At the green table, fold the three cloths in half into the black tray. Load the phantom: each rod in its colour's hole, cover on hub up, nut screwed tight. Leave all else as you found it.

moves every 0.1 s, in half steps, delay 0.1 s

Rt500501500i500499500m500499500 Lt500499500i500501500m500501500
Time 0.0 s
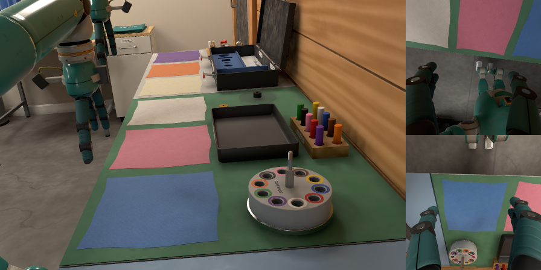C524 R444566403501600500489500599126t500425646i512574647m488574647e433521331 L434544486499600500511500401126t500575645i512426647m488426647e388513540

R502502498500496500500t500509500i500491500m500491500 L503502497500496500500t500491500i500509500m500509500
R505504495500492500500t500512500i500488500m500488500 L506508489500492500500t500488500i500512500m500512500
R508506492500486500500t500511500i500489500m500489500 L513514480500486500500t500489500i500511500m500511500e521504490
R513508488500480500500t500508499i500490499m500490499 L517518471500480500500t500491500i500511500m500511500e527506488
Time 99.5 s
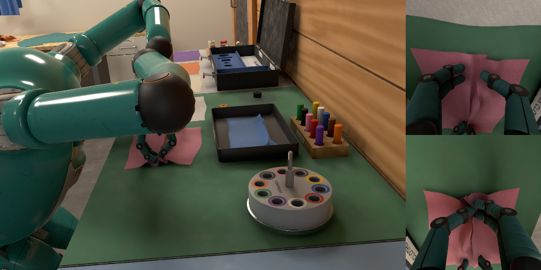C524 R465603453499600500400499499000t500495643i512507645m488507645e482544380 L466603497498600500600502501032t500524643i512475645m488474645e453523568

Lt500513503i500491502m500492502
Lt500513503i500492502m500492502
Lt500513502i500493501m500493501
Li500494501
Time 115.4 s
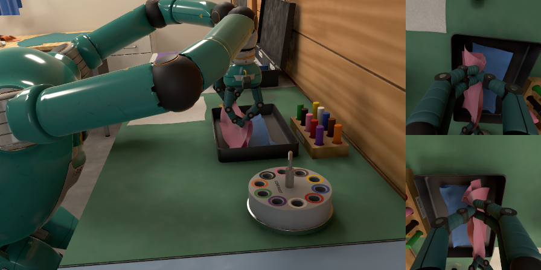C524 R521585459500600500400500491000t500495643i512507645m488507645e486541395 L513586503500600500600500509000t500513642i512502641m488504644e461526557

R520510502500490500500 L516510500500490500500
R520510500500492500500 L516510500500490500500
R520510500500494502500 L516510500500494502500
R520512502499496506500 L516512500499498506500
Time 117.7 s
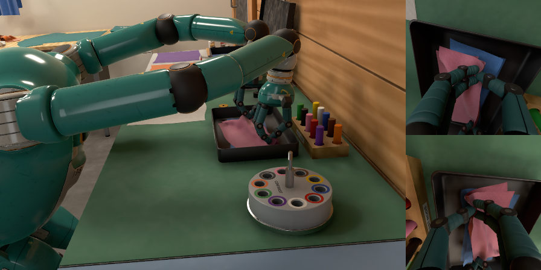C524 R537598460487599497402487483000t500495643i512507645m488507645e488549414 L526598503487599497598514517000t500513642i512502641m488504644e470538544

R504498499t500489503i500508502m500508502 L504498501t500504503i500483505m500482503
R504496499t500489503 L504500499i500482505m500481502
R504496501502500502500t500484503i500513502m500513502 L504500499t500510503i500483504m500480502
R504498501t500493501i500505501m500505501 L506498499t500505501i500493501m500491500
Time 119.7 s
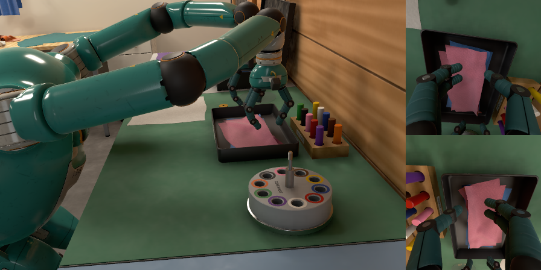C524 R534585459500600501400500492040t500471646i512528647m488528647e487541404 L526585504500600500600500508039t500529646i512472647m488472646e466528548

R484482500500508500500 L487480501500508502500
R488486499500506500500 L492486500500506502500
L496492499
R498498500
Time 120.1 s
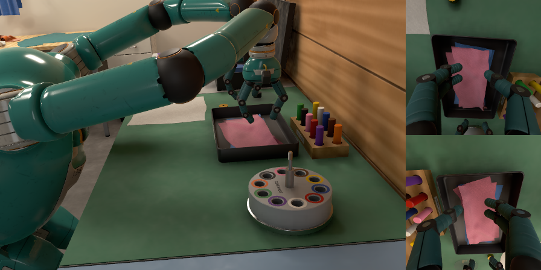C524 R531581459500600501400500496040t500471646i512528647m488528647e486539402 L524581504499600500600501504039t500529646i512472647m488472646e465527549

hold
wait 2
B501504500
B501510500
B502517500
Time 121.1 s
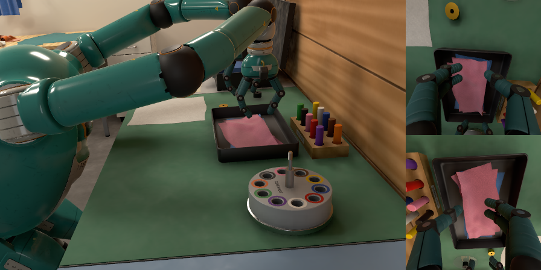C524 R531581471500600501400500496040t500471646i512528647m488528647e486539416 L525581515499600500600501504039t500529646i512472647m488472646e465527563

B504532500
L500500500 B504530499
B504527499
B503522500
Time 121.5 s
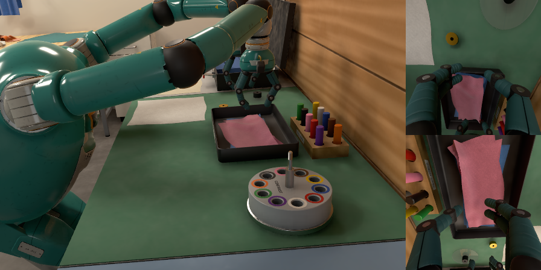C524 R532581483500600501400500496040t500471646i512528647m488528647e486539426 L525581528499600500600501504039t500529646i512472647m488472646e466527573

B502516500
B501509500
hold
hold
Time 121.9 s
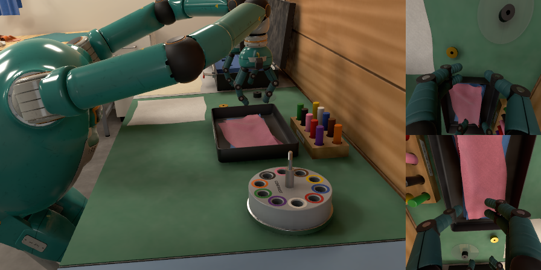C524 R532581491500600500400500496040t500471646i512528647m488528647e487539434 L525581536499600500600501504039t500529646i512472647m488472646e466527581

R489500504t500498500i500502500m500502500 L489500504t500503500i500498500m500498500 B500500500
R475500513t500489500i500510500m500510500 L477502513t500511500i500489500m500489500
R458500522i500511500m500511500 L465502521t500511500
R448500523i500509500 L456502525
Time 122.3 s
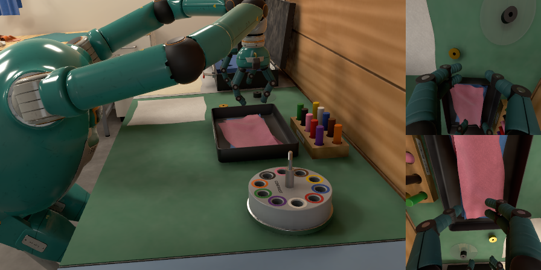C524 R528582493500600501400500496049t500466646i512532647m488532647e486539433 L522582538499600500600501504049t500534646i512467647m488467647e463526586

R441500526 L447502527500502502500
R434500530500502502500 L440502532
R431502534e499494504 L437502533
R431502534e498488508 L439502534
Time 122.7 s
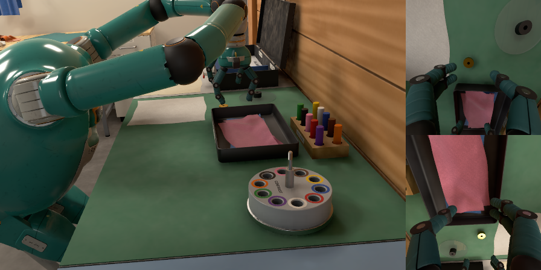C524 R516582498500600501400500497061t500461646i512539647m488539647e486539432 L511582543499600500600501503061t500540646i512462647m488462646e458525596

R432500532e500494510 L440502532500502502500
R432502532500502502500e500496516 L439502534
R432500532 L439502534
R432502532 L437504533
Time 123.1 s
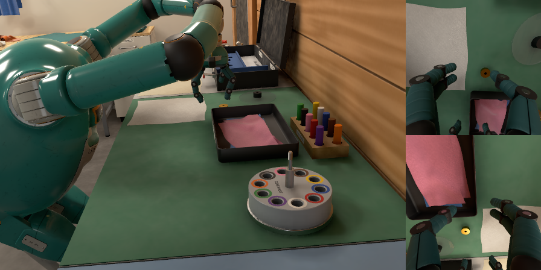C524 R499582507499600500400499498062t500460646i512539647m488539647e486537435 L496583552499600500600501502061t500540646i512461647m488461646e446525610

R432500532 L440502532
R432500532 L440502532500502502500e451498538
R431502534500502502500 L439502534
R431502534 L439504534
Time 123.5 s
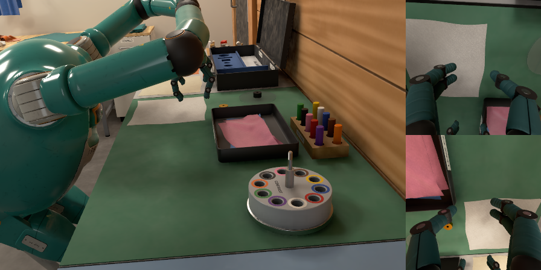C524 R484582514499600500400499498062t500460646i512539647m488539647e486536442 L483583559499600500600501501061t500540646i512461647m488461646e435525619

R433506532 L440508532
R434512530 L442514530500502502500
R441528526e497500532 L447530527
R450544522 L454544523
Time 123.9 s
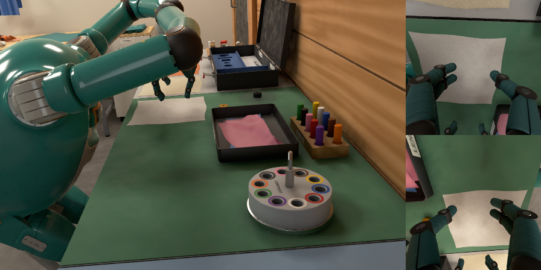C524 R469585521499600500400499499062t500460646i512539647m488539647e485536450 L470585566499600500600501501061t500540646i512461647m488461646e423528627

R464552515 L466554515
R476554509 L477554509
R487546505 L485544505
R491532504 L491532504
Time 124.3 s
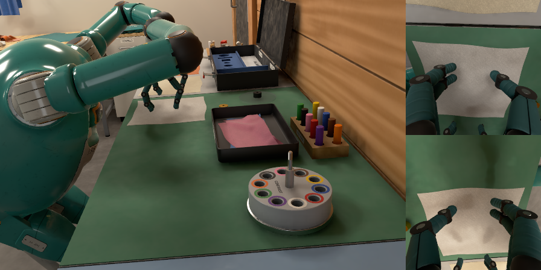C524 R462596524499600500400499499062t500460646i512539647m488539647e486541454 L463597569498600500600502500061t500540646i512461647m488461646e419532630

R493516503 L496516501
hold
L500500500
hold
R502500500
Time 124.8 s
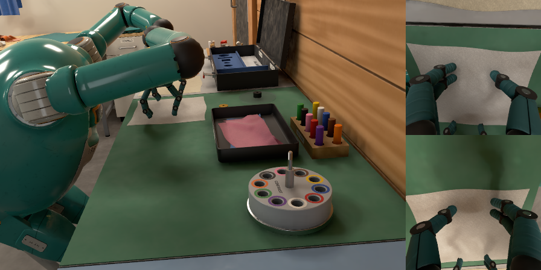C524 R461599525499600500400499499062t500460646i512539647m488539647e486542455 L462600570498600500600502501061t500540646i512461647m488461646e418533630

R504506501 L500504502
R503510503 L499510504
R503512505 L499512504
R503512505 L499512504
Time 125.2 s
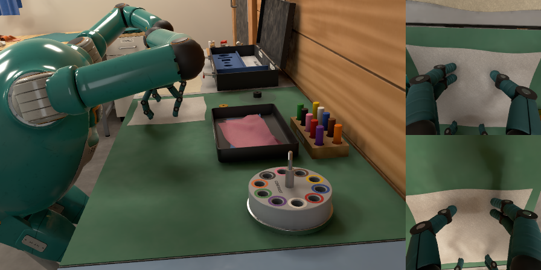C524 R462601525499600500400499499062t500460646i512539647m488539647e486544455 L462602570498600500600502500061t500540646i512461647m488461646e418533630

R503510503 L500510502
R502508502 L500506502
R500506500 L500504500
R500506500 L500506500
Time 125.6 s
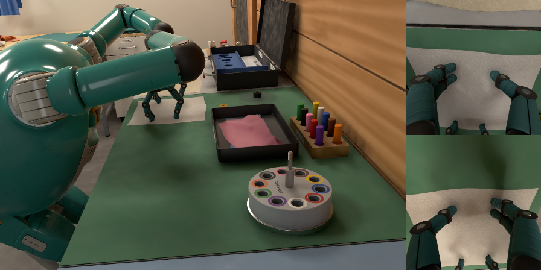C524 R462603526499600500400499499062t500460646i512539647m488539647e486545455 L462603570498600500600502501061t500540646i512461647m488461646e418534630

R500508500
R500506500t500499500
hold
Li500499500
hold
hold
Rt500499500
hold
hold
Rt500505500i500495500m500495500 Lt500495500i500505500m500505500
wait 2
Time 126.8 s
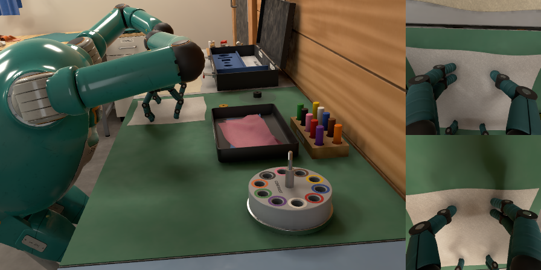C524 R462603526499600500400499499061t500460645i512538647m488538647e486545455 L462603570498600500600502501061t500540646i512461646m488462646e418534630

R500506500t500505500i500495500m500495500 Lt500495500i500505500m500505500
Rt500505500i500495500m500495500 Lt500495500m500505500
Rt500501500i500495500m500495500 Lt500499500i500505500
Ri500495500m500494500 Lm500505500
Ri500495500 Li500505500m500505500
Ri500495499m500494499 Lm500505500
Rt500501500i500494499 Lt500499500i500501500m500501500
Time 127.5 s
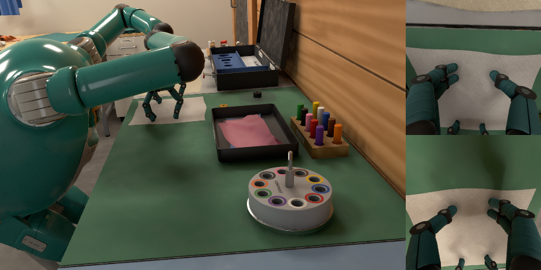C524 R462603526499600500400499499056t500461645i512534647m488533647e486545455 L461603570498600500600502501057t500539646i512464647m488465647e418534630

Rm500494499 L502504500t500487498i500509499m500509499
Ri500496500m500495500 Lt500475494i500518496m500518496
Ri500496500m500496500 Lt500466489i500525493m500526493
Rt500499500i500496500m500496500 L502504500t500471489i500524493m500526492
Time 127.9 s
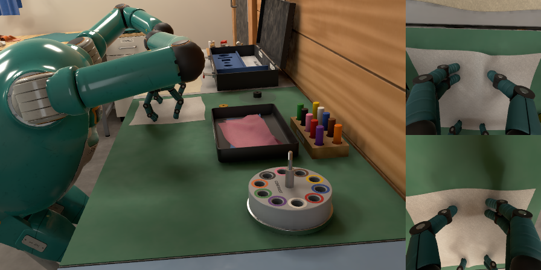C524 R462603526499600500400499499050t500461645i512529646m488528646e486545455 L461603570498600500600502501031t500524643i512475645m488475645e418534630

Ri500496500m500495500 Lt500480492i500519495m500520494
Ri500496500 L500502500t500488497i500514497m500514497
R500500500500500500500i500496500m500495500 L500500500t500513511i500493507m500492507
R502500500i500496500m500495500 Lt500513511i500492507m500492507
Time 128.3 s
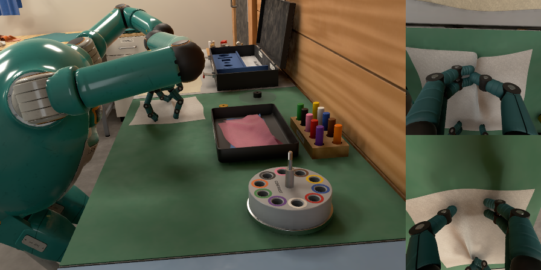C524 R462603526499600500400499499048t500460645i512525646m488526647e486545455 L461604570498600500600502500000t500502636i512496640m488496640e418534630

Ri500496501m500495500 Lt500516509i500494506m500494506
Ri500496500m500495500 Li500500502m500500502
Ri500495500m500495500 Li500502501m500503501
Ri500494500m500495500 Li500503501m500504501
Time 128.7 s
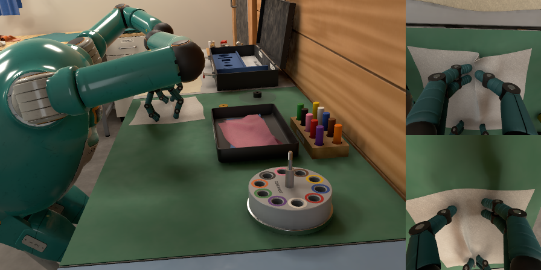C524 R462603526499600500400499499044t500460645i512522647m488520647e486545455 L461603570498600500600502500004t500512644i512491646m488490646e418534630

Rt500506501i500512500m500513500 Lt500503502i500494501m500494501
R500494500i500514500m500514500 L504498501t500503501i500493500m500493500
R502488500i500517499 L504490501t500502501i500491500m500491500
R500484500t500503500i500508500 L500484500t500502501i500496500m500496500
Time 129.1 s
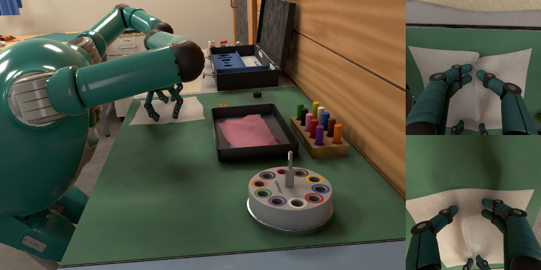C524 R462602526499600500400499499047t500465646i512529647m488528647e486544455 L462602571498600500600502501011t500515645i512487646m488487647e418533630

R500486500t500497500i500505500m500506500 L498484500t500505500i500495500m500495500
R500492500t500495500i500504500m500507500 L500490500t500512500i500488500m500488500
R502498500i500503500 Lt500516500i500484500m500484500
L500500502t500513500
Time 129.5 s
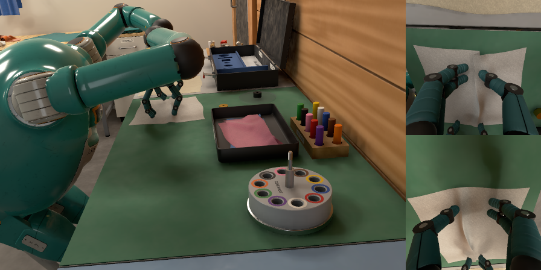C524 R462599526499600500400499499056t500463646i512537647m488536647e486543455 L462600570498600500600502501027t500523646i512479647m488478647e417533630

hold
L498500500
hold
hold
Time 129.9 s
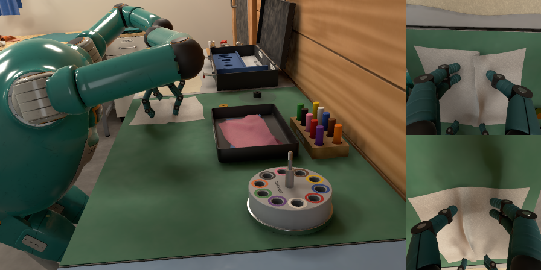C524 R462599526499600500400499499059t500462646i512538647m488538647e486543455 L461600571498600500600502501048t500533646i512468647m488468647e417533630

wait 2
L498500500
R502500500
L498500502
R502500502
L498502502
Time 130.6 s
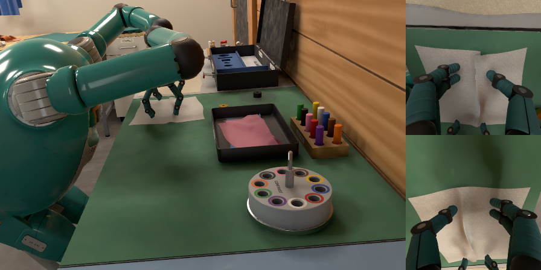C524 R463599526499600500400499499059t500462646i512538647m488538647e486543455 L461600571498600500600502501048t500533646i512468647m488468647e417533631

hold
R502500500 L498500500
L498500500
L498500500
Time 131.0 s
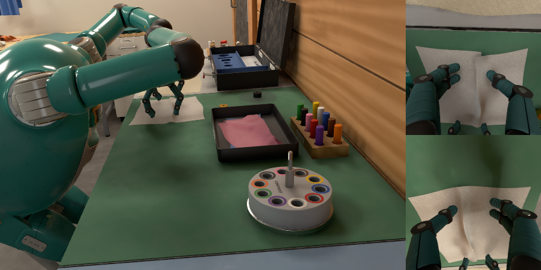C524 R463599526499600500400499499059t500462646i512538647m488538647e486543456 L460600571498600500600502501048t500533646i512468647m488468647e417533631

hold
hold
hold
R500504500 L500502500
R500508500 L500508500
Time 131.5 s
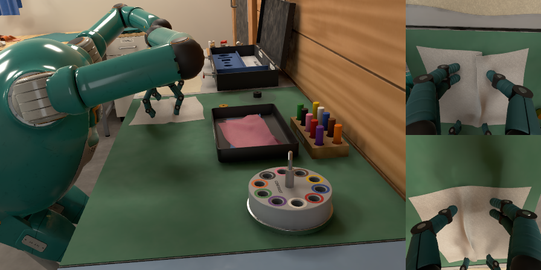C524 R463599526499600500400499499059t500462646i512538647m488538647e486543456 L460600571498600500600502501048t500533646i512468647m488468647e416533631

R500514500 L500514500
R500516500 L500514500
R500512500 L500510500
R500508500 L500508500
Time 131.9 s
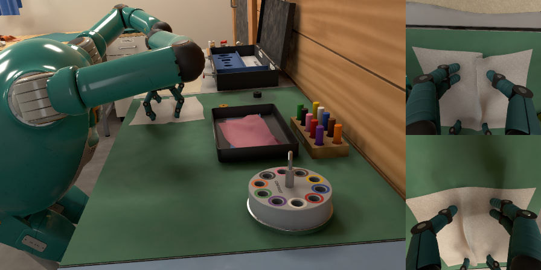C524 R463602526499600500400499499059t500462646i512538647m488538647e486545456 L460603571498600500600502501048t500533646i512468647m488468647e417534631

R500506500 L500506500
R500508500t500499500 L500506500
R500506500
Rt500498500
hold
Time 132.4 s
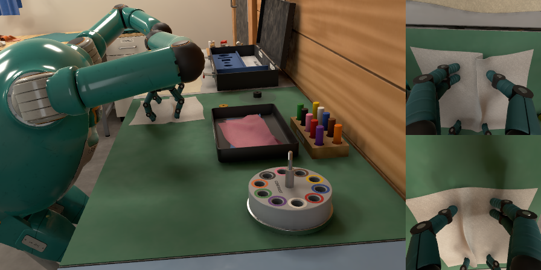C524 R463603526500600500400500499060t500461645i512538646m488538647e486545456 L460603571498600500600502500048t500533645i512468646m488468647e417534631

Lt500501500
hold
Ri500501500
R500506500
hold
Rt500498500
hold
Rt500499500i500500501m500499500
Rt500503500i500498500m500497500
Rt500510499i500493499m500493499 Li500500501
Rt500516498i500488498m500488498
R500506500 Lt500501501
Rt500518496i500488498m500489498
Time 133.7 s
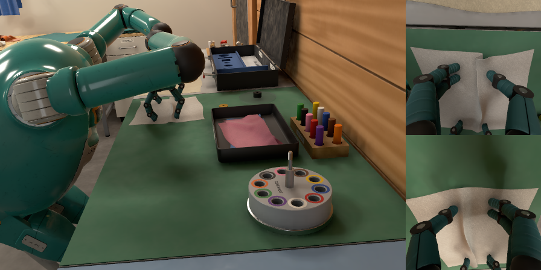C524 R463603526500600500400500499046t500467644i512530645m488530646e486545456 L460603571498600500600502500048t500533645i512468647m488468647e417534631

Rt500511498i500493499m500493499
R498506502t500505499i500497500m500497500
Rt500495502i500503501m500503501
Rt500488503i500508502m500508502
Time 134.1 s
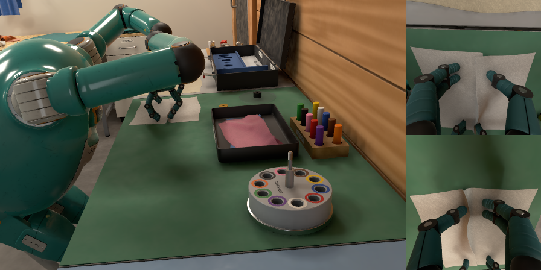C524 R463603526499600500400499499026t500480642i512523644m488523644e486546456 L460603571499600500600501500048t500533646i512468647m488468647e417534631

R502504500t500488503i500509502m500509502
Rt500487503i500510502m500510502
Rt500487503i500509502m500509502 L500504502
Rt500487503i500508502
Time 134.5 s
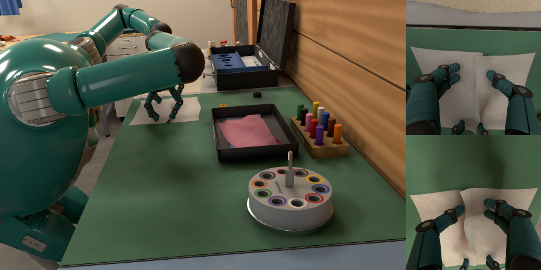C524 R463603526499600501400499499039t500473644i512529646m488529646e486545456 L460603571498600500600502500048t500533646i512468647m488468647e417534631

Rt500489503i500505502m500504502 L500506500t500499500i500502500m500501500
Rm500503501 Lt500496499i500503499m500502499
R502506498 Lt500492498i500507499m500506499
Rt500491501m500501500 Lt500487497i500510498m500509498
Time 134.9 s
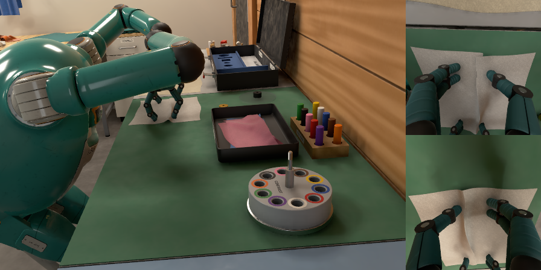C524 R463603526500600501400500499046t500469646i512531647m488532647e486545456 L460603571499600500600501500046t500533646i512469647m488469646e417534631

Rt500494501i500502500 Lt500488497i500510498
Rt500503499i500497499m500496499 Lt500485496i500515497m500512498
R502506500t500514497i500490498m500489498 Lt500491498i500511498m500508499
Rt500523494i500483496m500483496 L502504500t500497500i500507499m500504500
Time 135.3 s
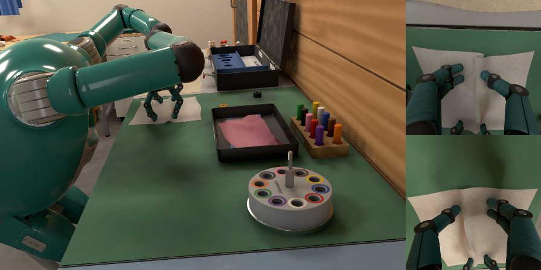C524 R463603526500600501400500499047t500468645i512532647m488532647e486545456 L460603571498600500600502501021t500517642i512479645m488479644e417534631

Rt500526491i500480495m500481495 Lt500501502i500502501m500501501
Rt500516495m500487497 L500504502t500503502i500500501m500499501
R502502500t500504500i500493500m500494500 Lt500504503i500499502m500498502
R502502500t500479507i500514504m500514504
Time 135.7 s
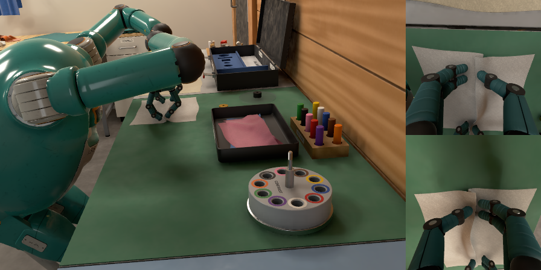C524 R463603526499600500400499499003t500493638i512513642m488513643e486546456 L460603571498600500600502501016t500515642i512482645m488482645e417534631

R500500500 L500500500
Ri500516503m500516503 Li500500501m500499501
Rt500488502i500512502m500512502 Lt500502501
Rt500490502i500510501m500509501 Lt500501501
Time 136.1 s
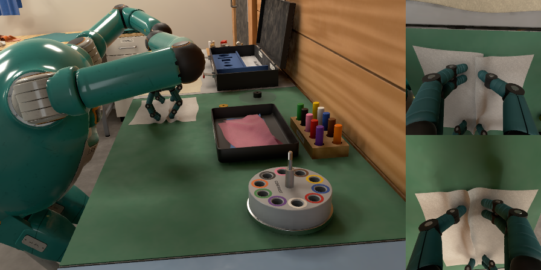C524 R463603526499600501400499499032t500476644i512525646m488525646e486545456 L460603571498600500600502501018t500517644i512482646m488481646e417534631

Rt500491502i500508501 Li500501500
Rt500492502i500507501
Rt500492502
Rt500492502i500503501
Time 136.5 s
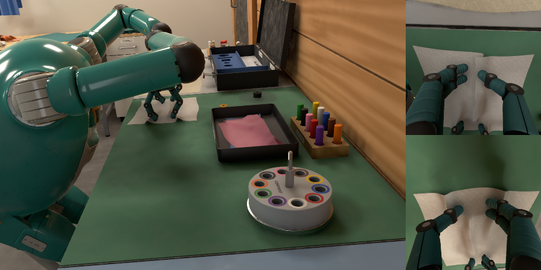C524 R463603526499600501400499499042t500472645i512531646m488532647e486545456 L460603571498600500600502501017t500517644i512483646m488481646e417534631

R502506500i500502501m500501501 Lt500502501
Rt500492501i500501501m500498500
Rm500496500 Li500499500
Rt500492502i500500501
Rm500496500
Ri500500501
Rt500491501i500501500m500500499 Lt500502501i500500501
Rm500501500 L502506500t500504501i500498501m500499501
Rm500502500 Lt500505501i500497500m500498500
Rt500491501 Lt500506501i500496500m500497500
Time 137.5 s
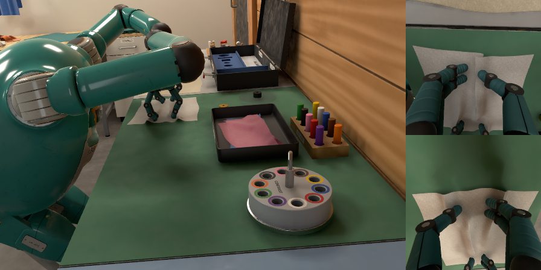C524 R462603526499600500400499499043t500470645i512530647m488529647e486545456 L460603571498600500600502501019t500518645i512482646m488481646e417534631

Ri500501500 Lt500505501
L500506502t500506502i500496501m500497501
Lt500510502i500493501m500494501
Lt500511502
L502508500t500511502i500492501m500493501
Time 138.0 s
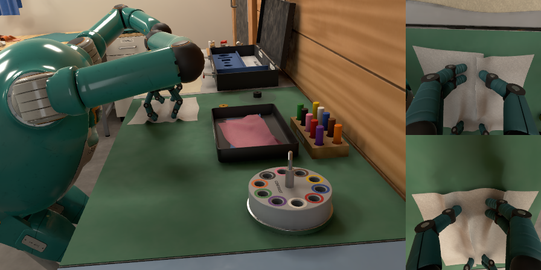C524 R462603526499600501400499499043t500470645i512530647m488529647e486545456 L460603571498600500600502500023t500520644i512479646m488479646e417534631

Lt500511502
L502506500t500513502i500492501m500492501
Lt500513503i500492502
R504508499 Lt500515502i500491502m500490501
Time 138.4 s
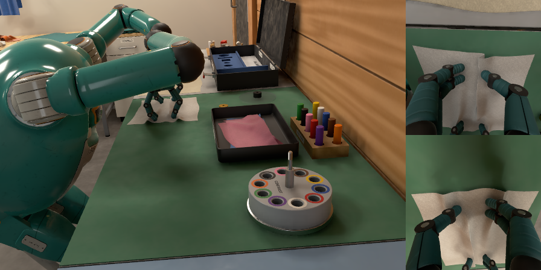C524 R462603526500600500400500499043t500469645i512529647m488529647e486545456 L460603571498600500600502501032t500525644i512475646m488475646e417534631

Ri500501500 Lt500514502i500492502
Lt500516501i500490501m500492501
Lt500513501i500489501m500494501
Rt500489501i500504500m500502500 L500506502t500513501i500487501m500493501
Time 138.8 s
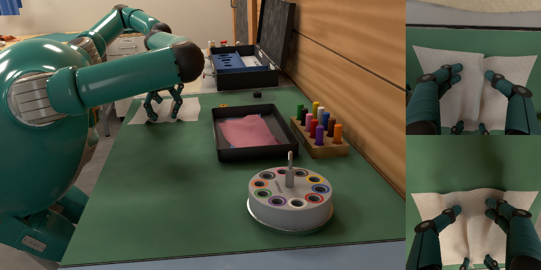C524 R462603526500600501400500499043t500469645i512529647m488529647e486545456 L460603571499600500600501501046t500534645i512472647m488468647e417534631

hold
Rt500486501i500507500m500504500 Lt500509500i500489500m500492500
Rt500486501m500504500 Lt500500499i500501500m500501500
Rt500486501m500505500 Lt500488498i500510498m500509498
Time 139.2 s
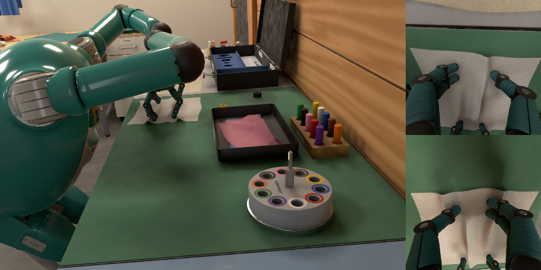C524 R462603526500600501400500499048t500467645i512533646m488531647e486545456 L460603571499600500600501500060t500542646i512464647m488465647e417534631

Lt500475495i500519496m500518496
Rm500505500 Lt500466490i500527493m500526493
Ri500502500 Lt500474492i500520495m500520495
R504506501m500505500 L502504500t500488497i500512498m500512498
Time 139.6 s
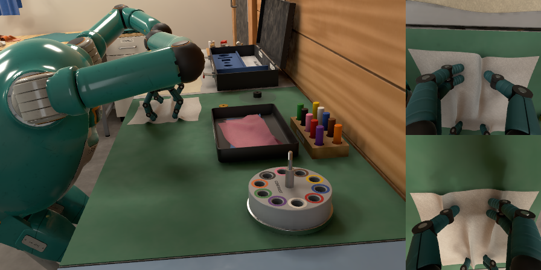C524 R462603526500600501400500499050t500466645i512534646m488532646e486545456 L460603571498600500600502501025t500522642i512480643m488480644e417534631

Rt500489501i500500501 L502504500t500502504i500502502m500502502
Rt500498500i500499500m500500501 L500504500t500507506i500498504m500498504
R504508499t500506500i500495500m500495500 L500506500t500507505m500497503
Rt500512498i500491499m500491499 L500508500i500497503m500497503
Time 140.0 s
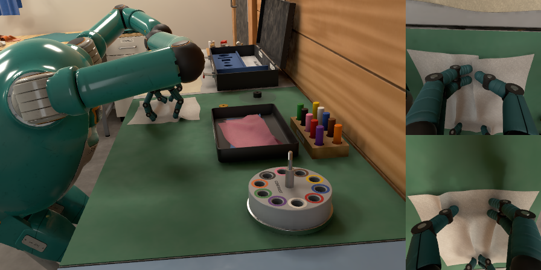C524 R462603526500600501400500499053t500464645i512535647m488533646e486545456 L460604571498600500600502501003t500511641i512491643m488491643e417534631

Rt500514497i500489498m500491498 Lt500506504
Rt500511498m500494499 L500506500t500508504i500495503m500495503
Rt500499500i500495499m500502500 L502502500t500514504i500487503m500487503
R504504501t500490503i500501501m500509502 L502500500t500522504i500478503m500478503
